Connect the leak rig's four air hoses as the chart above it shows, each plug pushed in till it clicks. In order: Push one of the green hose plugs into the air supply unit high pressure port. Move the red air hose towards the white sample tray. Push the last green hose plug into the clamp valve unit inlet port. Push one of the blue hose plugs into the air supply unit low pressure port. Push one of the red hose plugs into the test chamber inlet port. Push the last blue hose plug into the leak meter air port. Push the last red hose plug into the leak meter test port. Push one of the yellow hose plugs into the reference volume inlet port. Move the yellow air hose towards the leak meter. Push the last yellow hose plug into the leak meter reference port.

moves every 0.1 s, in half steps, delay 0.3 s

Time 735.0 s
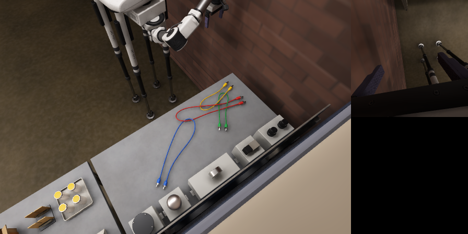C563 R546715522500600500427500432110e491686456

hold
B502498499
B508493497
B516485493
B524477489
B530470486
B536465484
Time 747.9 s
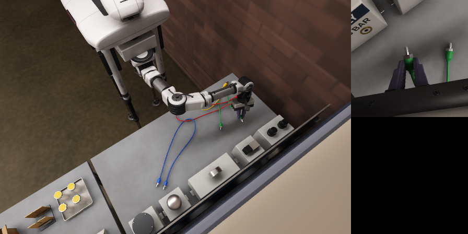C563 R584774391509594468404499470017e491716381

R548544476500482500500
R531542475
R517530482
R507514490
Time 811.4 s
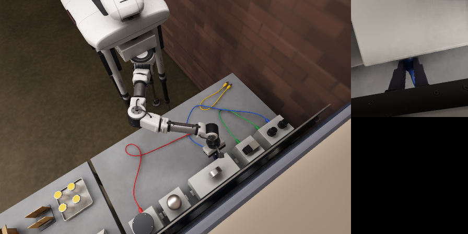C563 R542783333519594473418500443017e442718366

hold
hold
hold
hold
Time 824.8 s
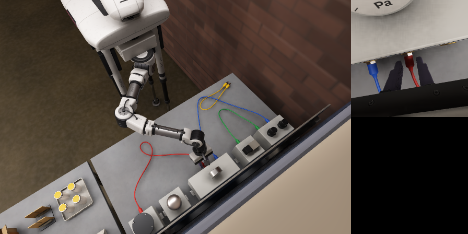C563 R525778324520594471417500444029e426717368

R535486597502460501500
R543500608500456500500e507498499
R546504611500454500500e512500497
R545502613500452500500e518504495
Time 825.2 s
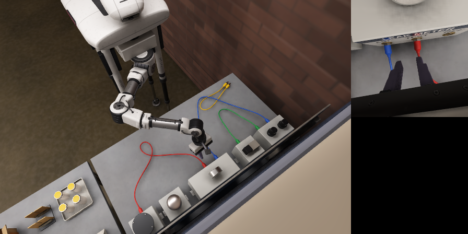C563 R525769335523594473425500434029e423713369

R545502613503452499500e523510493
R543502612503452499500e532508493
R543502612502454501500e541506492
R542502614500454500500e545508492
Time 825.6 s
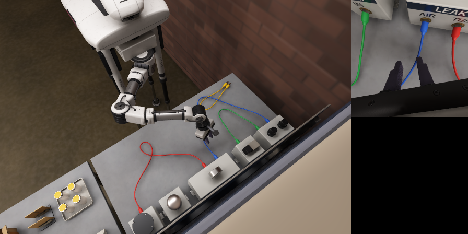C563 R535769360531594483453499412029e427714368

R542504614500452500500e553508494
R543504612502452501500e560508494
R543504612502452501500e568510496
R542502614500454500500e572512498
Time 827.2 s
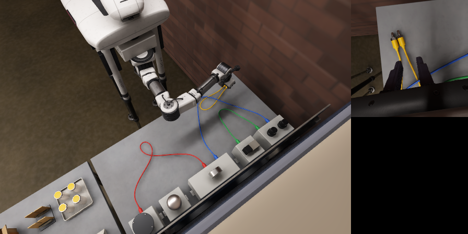C563 R568775451523594525573500431029e487723378

R503510503
hold
R500500500
hold
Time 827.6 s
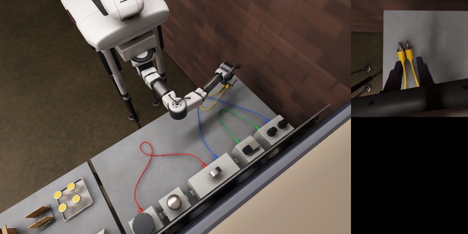C563 R571781456522594526576500435029e491726379

R500500500500500500484
hold
hold
hold
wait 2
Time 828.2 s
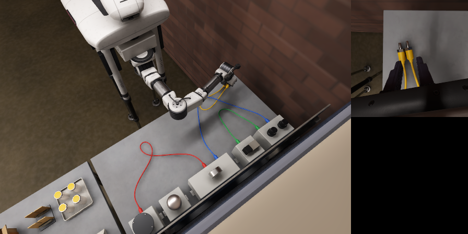C563 R571782457522594526576500435019e491726379

R502502501501500503500
R505504502505500504500
R510508507509500509500
R516512509511500514500e522514514
R517516512511500514500
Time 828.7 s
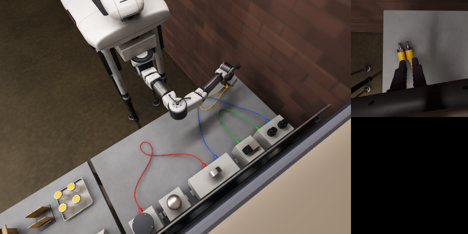C563 R571782457521594527576501435013e492727380

R514520513508500510500
R508522512
R504526511
R503524508
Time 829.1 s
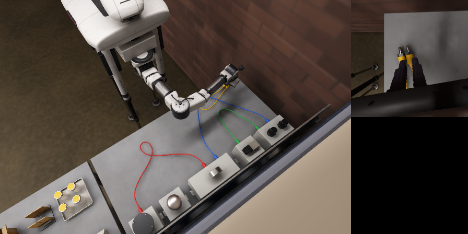C563 R573784458514593533576511436013e495730382

R503522508
R505516502
R509508495
R512504488500500500497
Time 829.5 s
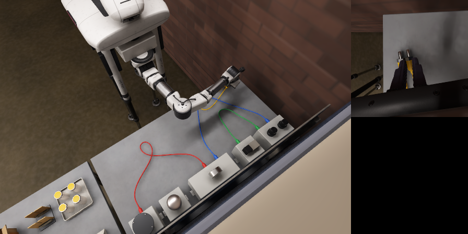C563 R575789461512593535576514436013e497734383

R515504487500500500496
R510498487498500499515
R503490488e497482497
R493480486494500495500e485476489
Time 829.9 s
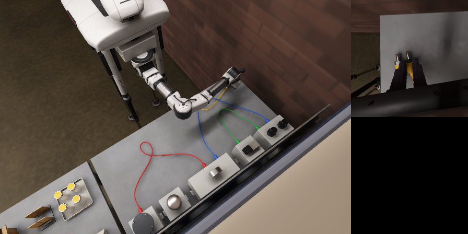C563 R577790460512593535576514436013e498735384

R484464482489500486500e473466481
R478462481487500485500e468462479
R483470484490500489500
R492484490494500493500
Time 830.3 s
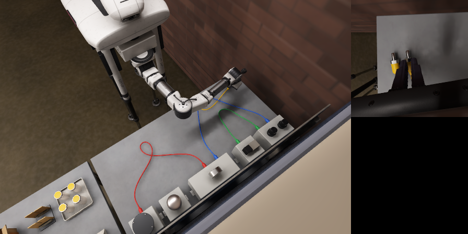C563 R577787457514593532576511436022e495731382

R497494497497500497500
hold
hold
hold
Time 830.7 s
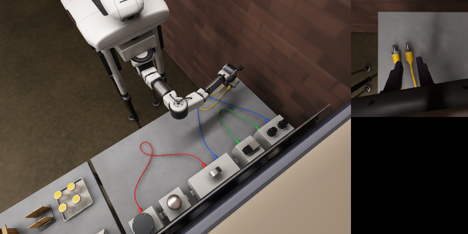C563 R574782454522594527576501435028e492726380

R500504500503502497500
R499510502507504494500
R498522504509508491500
R501534507511508490500
R505540509508506493500
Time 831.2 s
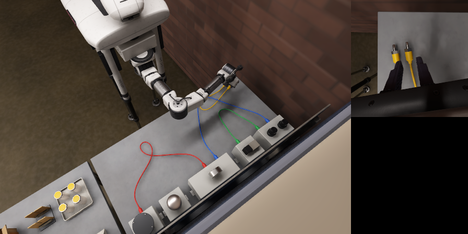C563 R574783454523593527576500435028e490727379

R510538511
R509532513
R507524510
R505512502
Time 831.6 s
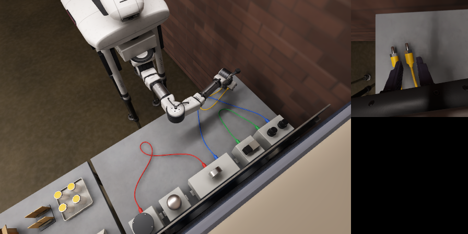C563 R574788455529590532573500431028e488733377

R502504501e502496501
Re500496500
hold
hold
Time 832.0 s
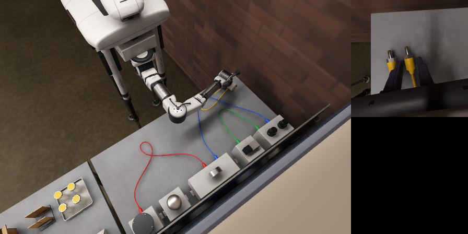C563 R576793457530590532573500431028e490736379

R500502500500500500472
R500500500
hold
hold
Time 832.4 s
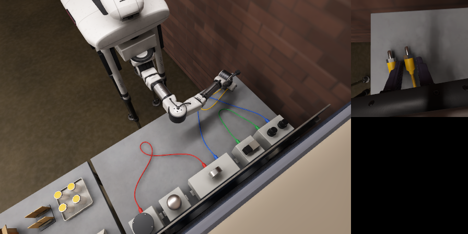C563 R576793457530590532573500431028e490735379

hold
hold
hold
hold
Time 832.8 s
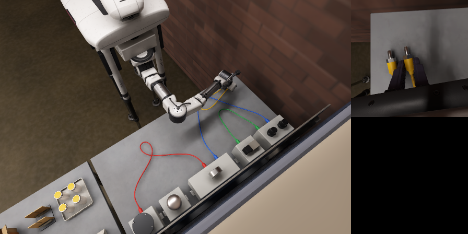C563 R576793457530590532573500431017e490735379

R499486497
R495470496500502500500
R493448497500506500500
R495430502500514500500e496456498
R500424515499530502500e509434509
R503428532498544504500
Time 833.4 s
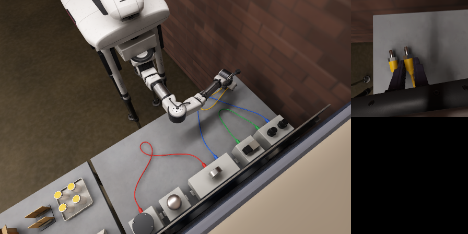C563 R575788457531590531571500430017e489733378

R505430542498554505500
R506428545498558505500
R507428547498560505500e547418557
R505428546498562505500
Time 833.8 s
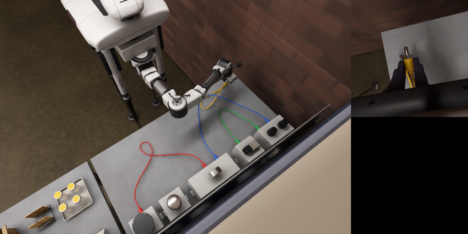C563 R575773462536591521549500413017e494719382

R499426541499562506500
R488424530500560504500e533462548
R469426506500556504500e520490524
R449432481500550504500e500500500
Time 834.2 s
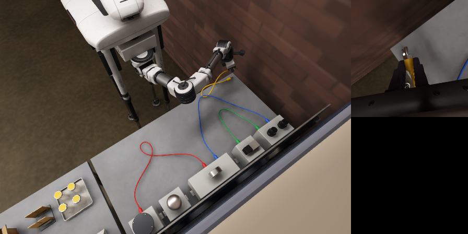C563 R576760470538592505514500401017e501707391

R432442451500536504500e467490472
R422454431501524503500e437486449
R417466418501512503500e415490435
R417476413499506502500
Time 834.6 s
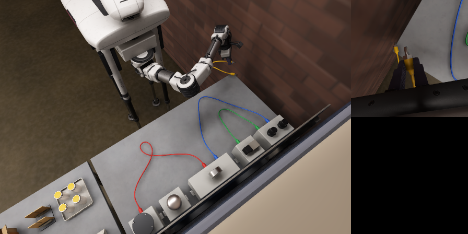C563 R566744469535593491475500403017e502702395

R417480412
R418482410e388506438
R416482409e378506444
R416480411e378518450
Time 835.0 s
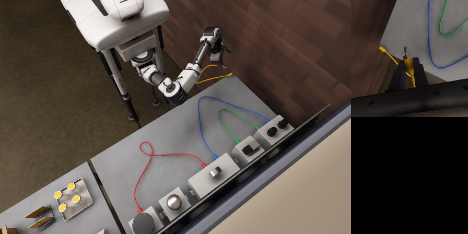C563 R550738452534593489468500405017e484701382

R417482412e381534457
R417482412501502503500e380536465
R417482412e360516480
R416480411e354512492
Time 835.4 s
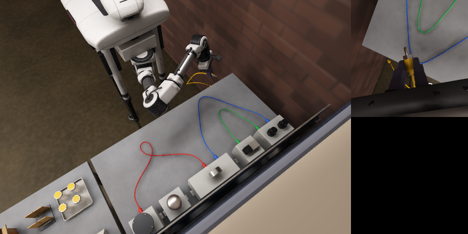C563 R535734436534593489468500405017e466703373

R417480412500500500500e353514505
R417480412e353514518
R418482410e362518527
R418484410500502500500e371518537
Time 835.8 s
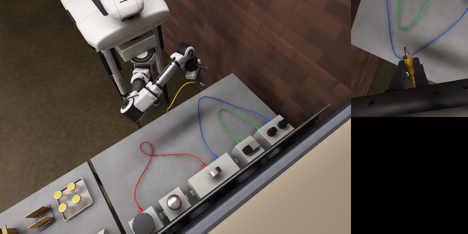C563 R517730415533594489467500406017e432709369

R421490409499504502500e384520542
R424496406499506502500e391510551
R430504402499508502500e407522545
R434514399498510499500e427534539
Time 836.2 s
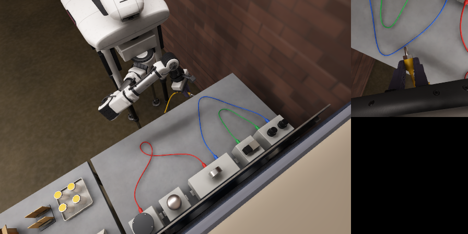C563 R502727399533594489466501406017e411712373

R441528398498514499500e434524542
R446538396499518502500e444514540
R454548398499520502500e463520527
R463556397500522500500e479536512
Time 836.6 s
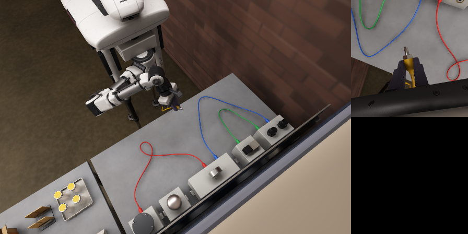C563 R487730377533594486460501408017e389719384

R470564398500524500500e486538507
R473566400497524501500e492534503
R474566402497524501500e498532499
R474566402497524501500e502530496
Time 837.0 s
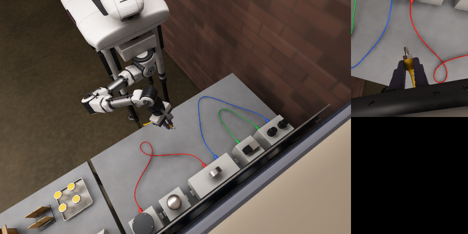C563 R480739358530594483448501414017e383723388

R475568401500526500500e505530494
R475568401500526500500
R476566403500524500500e521544483
R478564409497522501500
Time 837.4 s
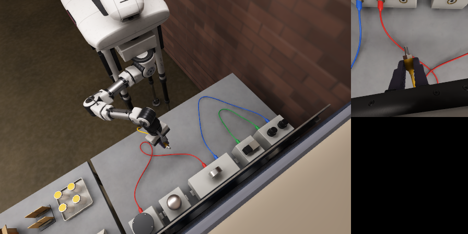C563 R473754336526594477433500426017e383731388

R487558419497520501500
R492552430497516501500
R501548436498512499500
R505550441500510500500
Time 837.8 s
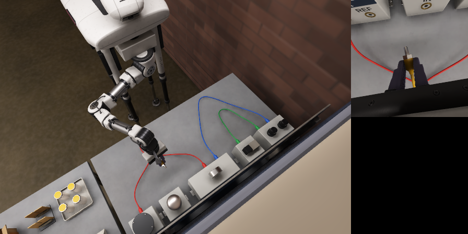C563 R469767317522594474422500437017e386739385

R515550443500506500500e532514479
R518548447497504501500e535508476
R518538460
R514526474498502499500
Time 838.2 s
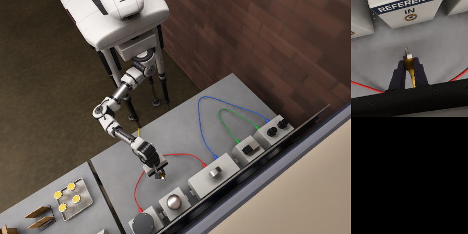C563 R469776306520594472418501442017e391742382

R508512486
hold
hold
hold
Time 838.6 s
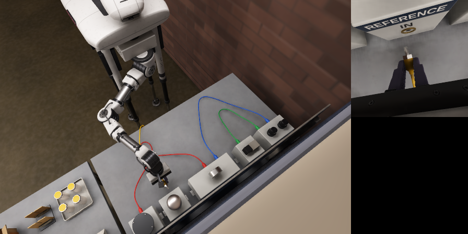C563 R472783298520594471417500444017e397744378

hold
hold
hold
hold
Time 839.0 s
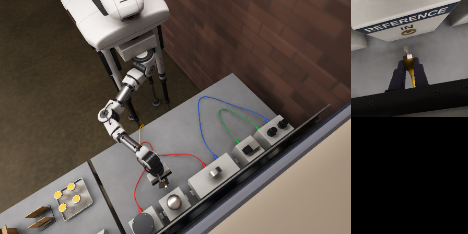C563 R472783298520594471417500444017e397744378

hold
hold
hold
hold
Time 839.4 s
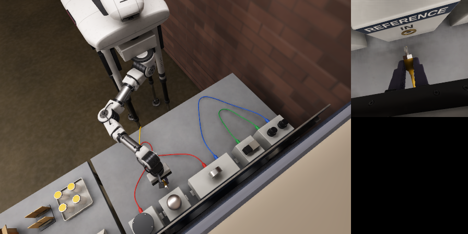C563 R472783298520594471417500444017e397744378

hold
hold
hold
hold
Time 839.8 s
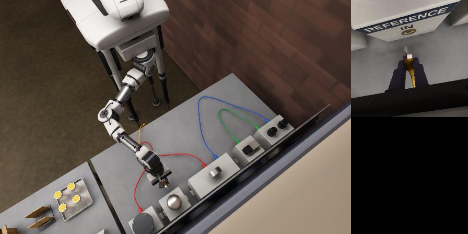C563 R472783298520594471417500444017e397744378

hold
hold
hold
hold
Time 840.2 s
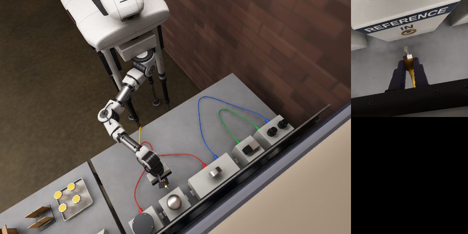C563 R472783298520594471417500444017e397744378

hold
hold
hold
hold
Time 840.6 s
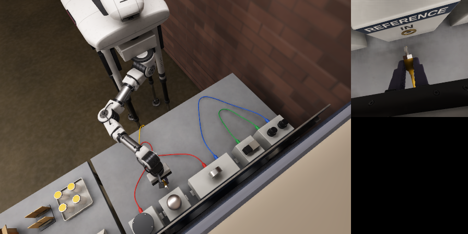C563 R472783298520594471417500444017e397744378

R500502491
R499502482
R501500474
R503500470500502500500
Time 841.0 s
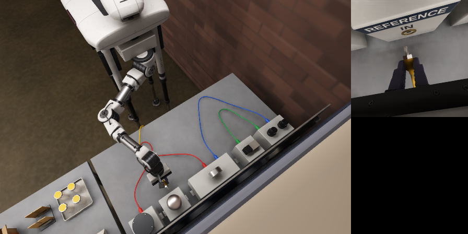C563 R472783298520594471417500444017e398744378

R508500473
R510500478
R512500483
R508500486
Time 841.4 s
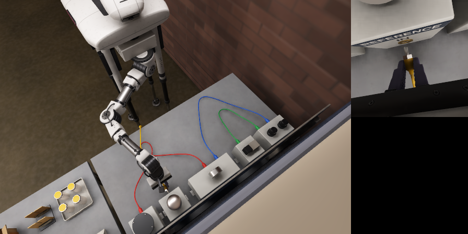C563 R473783292520594471417500444017e402744376

R507502490
hold
hold
hold
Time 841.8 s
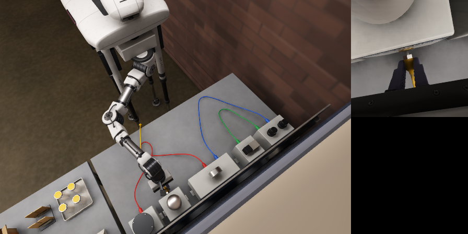C563 R475783290519594471417500444017e405743374

hold
hold
hold
hold
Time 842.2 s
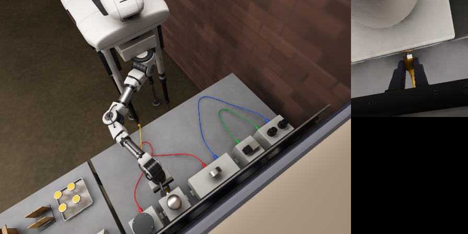C563 R475783290519594471417500444017e405743374

hold
hold
hold
hold
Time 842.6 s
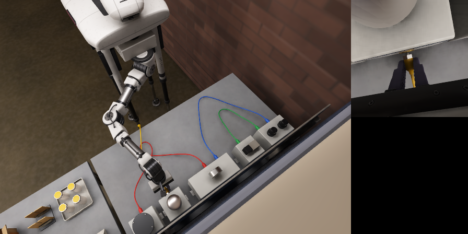C563 R475783290519594471417500444017e405743374

R505502494
R508502486
R513502482
R514502478
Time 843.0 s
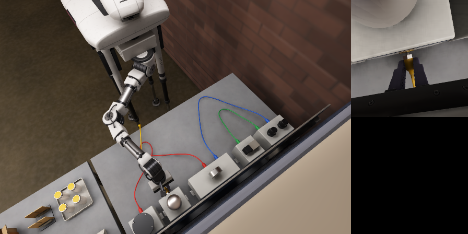C563 R475783289519594471417500444017e405743374

hold
hold
R507502490
R502502495
